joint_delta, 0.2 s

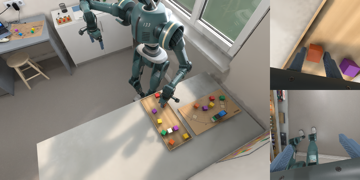R joints 103 62 -87 127 -76 98 -114, 348 -229 355, 0 0 -100, 0 -100 0, 110. L joints -24 19 19 119 25 -100 85, 245 380 31, 0 0 -100, 100 3 0, 42. Torso joints 484. Base. Camera 763 606 1050, -37 -40 -83, -70 72 -3

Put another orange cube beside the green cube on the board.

L500499498496498505498501 B500500500
